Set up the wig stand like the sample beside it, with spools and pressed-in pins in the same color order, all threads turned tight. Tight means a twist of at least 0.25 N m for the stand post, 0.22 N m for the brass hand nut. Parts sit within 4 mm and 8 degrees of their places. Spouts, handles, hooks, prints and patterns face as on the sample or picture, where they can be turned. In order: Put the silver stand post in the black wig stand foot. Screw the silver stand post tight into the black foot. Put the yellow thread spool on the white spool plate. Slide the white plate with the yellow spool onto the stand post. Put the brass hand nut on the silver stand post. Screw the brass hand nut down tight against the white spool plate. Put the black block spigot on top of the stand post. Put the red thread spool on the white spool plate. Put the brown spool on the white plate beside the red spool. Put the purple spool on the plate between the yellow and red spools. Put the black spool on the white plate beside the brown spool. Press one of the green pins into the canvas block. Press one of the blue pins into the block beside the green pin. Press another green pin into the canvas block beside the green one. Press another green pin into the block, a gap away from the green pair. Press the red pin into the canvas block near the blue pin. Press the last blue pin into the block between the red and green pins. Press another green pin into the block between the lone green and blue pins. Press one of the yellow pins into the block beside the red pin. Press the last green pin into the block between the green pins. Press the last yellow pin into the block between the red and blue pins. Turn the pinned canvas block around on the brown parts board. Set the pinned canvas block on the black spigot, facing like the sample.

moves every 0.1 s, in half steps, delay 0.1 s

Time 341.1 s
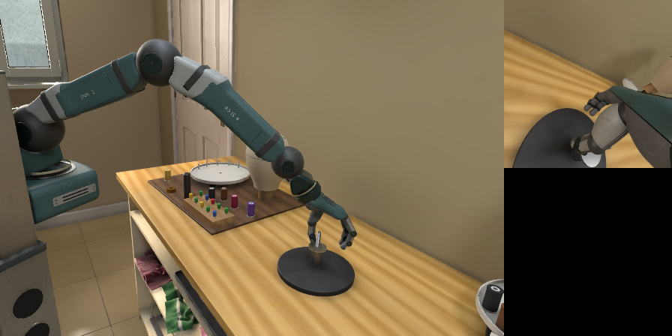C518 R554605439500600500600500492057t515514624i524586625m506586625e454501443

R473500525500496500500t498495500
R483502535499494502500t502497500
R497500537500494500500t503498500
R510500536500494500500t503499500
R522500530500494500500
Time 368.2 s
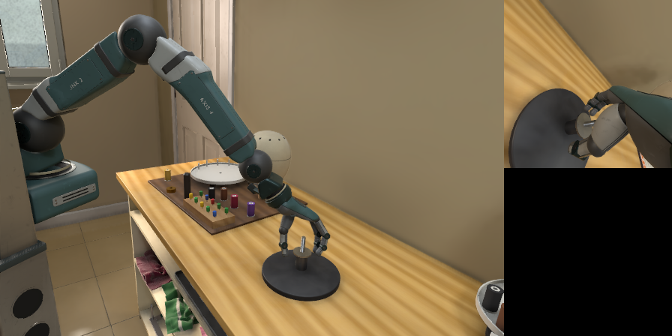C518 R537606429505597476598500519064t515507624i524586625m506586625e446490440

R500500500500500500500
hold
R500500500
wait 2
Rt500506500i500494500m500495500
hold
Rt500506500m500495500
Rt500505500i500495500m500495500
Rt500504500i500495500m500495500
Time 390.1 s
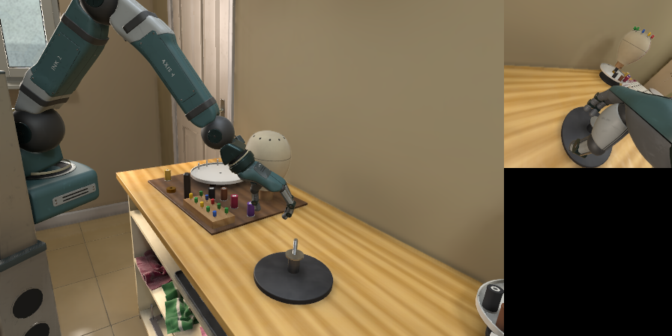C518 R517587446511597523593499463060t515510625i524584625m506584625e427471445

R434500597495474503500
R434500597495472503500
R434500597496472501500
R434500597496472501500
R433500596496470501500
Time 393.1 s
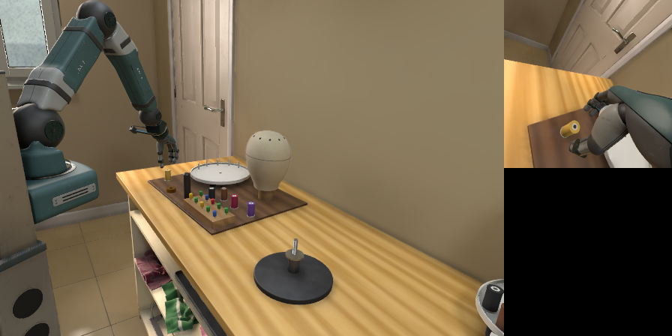C518 R421601578500600500534500594060t515510625i524584625m506584625e397476501

R497508503
hold
hold
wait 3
R500518500t500505500i500495500m500495500
R502536501
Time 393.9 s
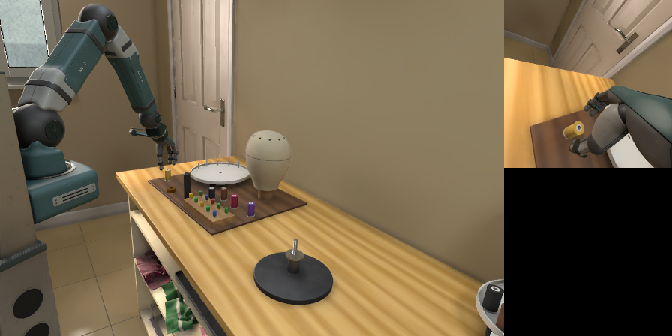C518 R420604579500600500533500594060t515510625i524584625m506584625e398478503

R502542501t500505500i500495500m500495500
R502534501t500504500i500495500m500495500
R501520498t500504500i500495500m500495500
Rt500504500i500495500m500495500
Rt500504500i500495500m500495500
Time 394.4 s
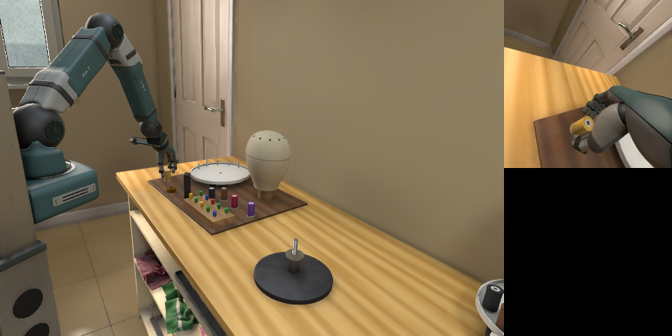C518 R420612579500600500533500594044t515517625i524576625m506575625e399483508

Rt500504500i500495500m500495500
Rt500505500i500495500m500495500
Rt500505500i500496500m500495500
Rt500505500i500496500m501495500
Rt500505500i500496500m501495500
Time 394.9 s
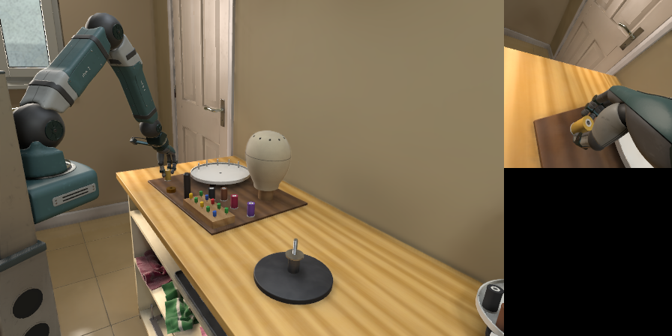C518 R420612579500600500533500594031t515523625i524569625m506568625e399483508

Rt500505500i500496500m500495500
Rt500505500i500495500m500495500
Rt500506500i500495500m500495500
Rt500501500i500495500m500500499
Rt500500499i500497500m500500499
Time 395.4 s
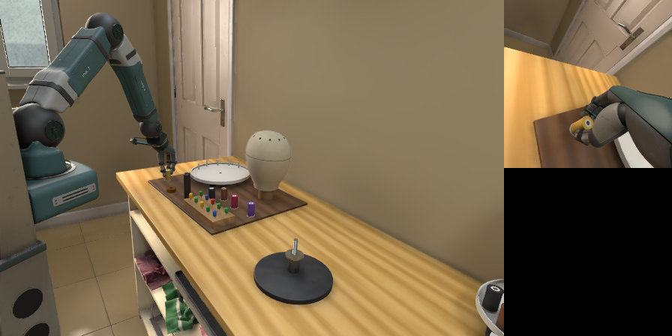C518 R420612579500600500533500594020t515528625i524563625m507563626e399483508

Rt500508498m500496498
Rt501515496i499497498m499493498
Ri499496498
hold
Rt501512497m500493498
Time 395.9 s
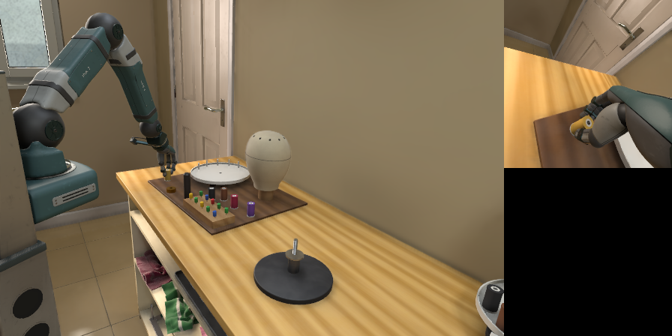C518 R420612579500600500533500594018t515529624i524562625m506563625e399483508

R500498500
R501482503
R507464504500502500500
R524448516500504500500
R544440528500506500500
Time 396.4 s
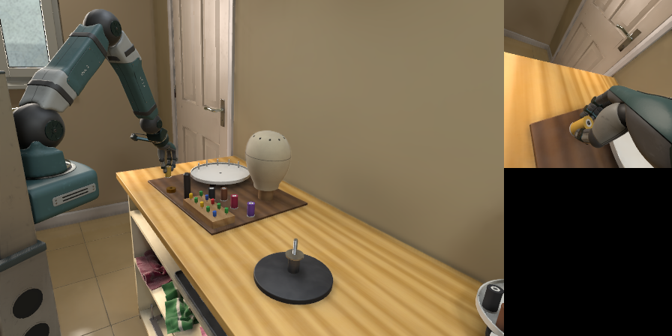C518 R421607579500600500534500594018t515529624i524562625m506562626e399481506

R563438540500508500500
R573438548500510500500
R578440551500510500500
R579446550500510500500
R572458543501508498500
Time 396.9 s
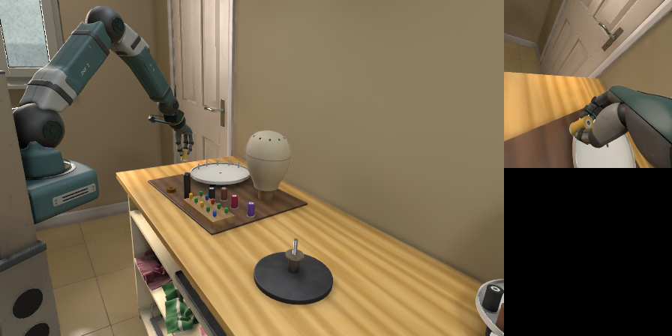C518 R438591591500600500541501591018t515529624i524562625m506562626e402480503

R562474538501506498500
R540498525
R523518513500504500500
R510518503502502501500
hold
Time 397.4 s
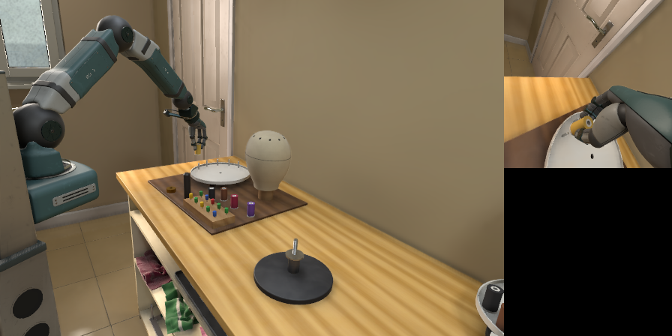C518 R449589598500600499545501589018t515529624i524562625m506562626e407485506

Rt500512497m500492497
R500500500
hold
hold
hold
R500516500500500500500
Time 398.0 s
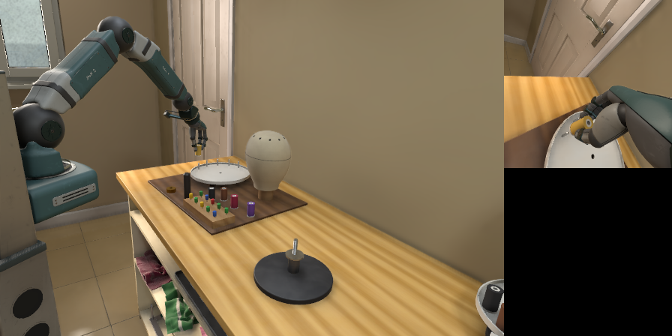C518 R450590598500600500545500589018t515529624i524562625m507562626e408486507

R504532499
R504538499
R504532499
R500518500
R500508500
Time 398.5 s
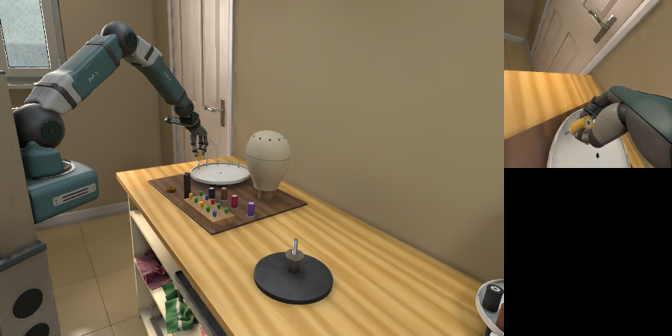C518 R450596598500600500545500589018t515529625i524562625m507562626e409489509

R500500500
hold
hold
R500504500
R500508500
R500512500
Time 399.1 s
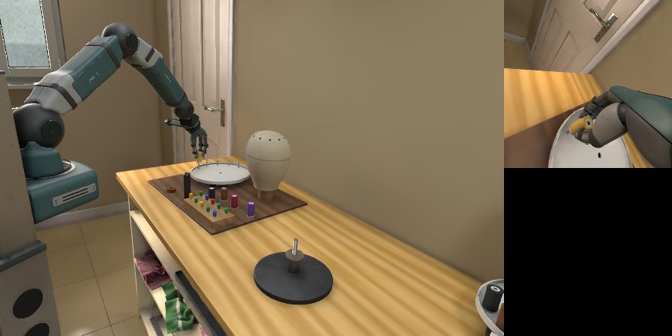C518 R450597598500600500545500589018t515529625i524562625m507562626e409489509

R500512500
R500512500m499491496
R500512500
R500512500
R500512500
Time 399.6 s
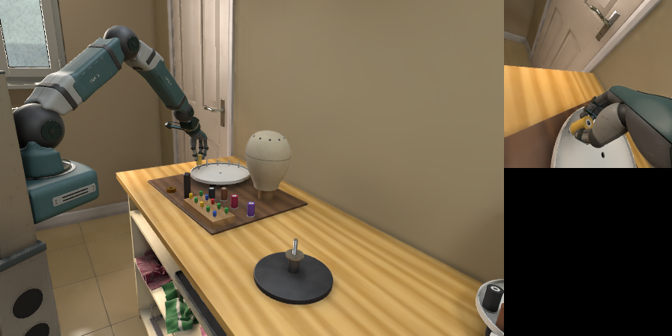C518 R450600598500600500545500589018t515529625i524562625m506562625e410491510

R500512500
R500512500
R500512500
R501512498
R501512498
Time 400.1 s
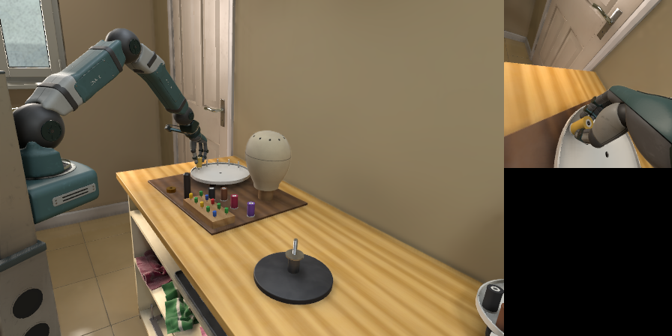C518 R450604598500600500545500589018t515529625i524562625m506562625e410493511

hold
R502502501
hold
hold
Rt501509498i499497499m500493497
R500498500t500504499i500499500m500497499
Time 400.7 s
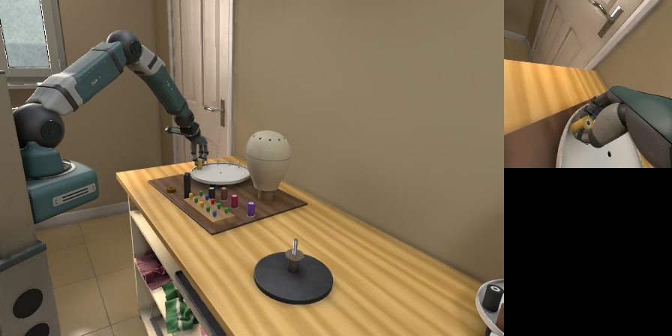C518 R450605598500600500545500589018t515529625i524562625m506562625e411494512

Rt500499500i500501500m500501500
R500494500t500497500i500503500m500503500
R500476500t500496500i500505500m500505500
R500458500496496499500t500485499i500516500m500517499
R497450501491488495500t500484500i500518501m500519500
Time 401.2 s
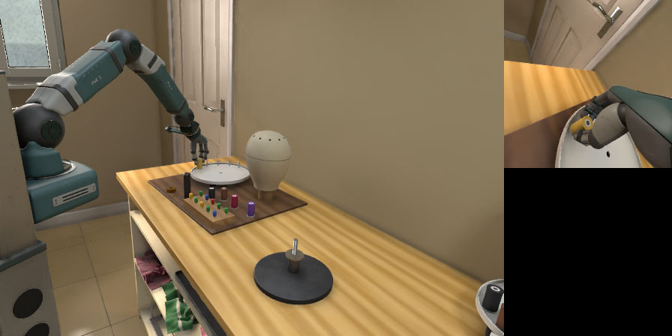C518 R450603598500600500545500589024t516526625i524565625m506565625e410493511

R497450503486480491500i500514500
R497456503482474490500t500495500m500506500
R497460503480472490500
R497470503480472492500
R497480503480470492500
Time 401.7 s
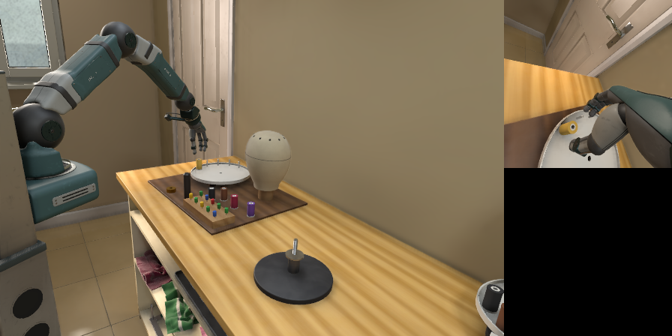C518 R450591598508599488529509595057t515511625i524582625m506583625e408489509

R495490503481470492500
R495494503481470492500
R497496503483470493500
R497500503483470493500
R497502503483470495500
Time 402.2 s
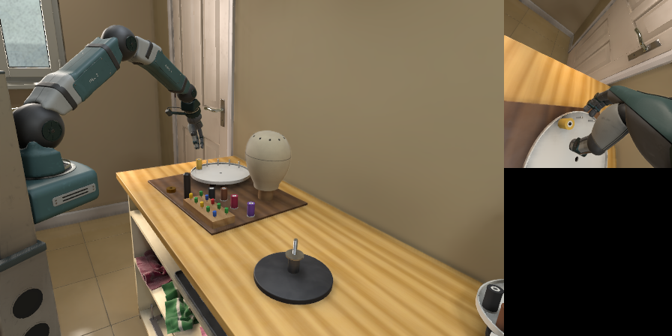C518 R450588598520595476504524597057t515511624i524583625m506583625e408491511

R495502503483468495500
R496504501483468495500
R497504501483468495500
R497508501484468497500
R497508501484468497500
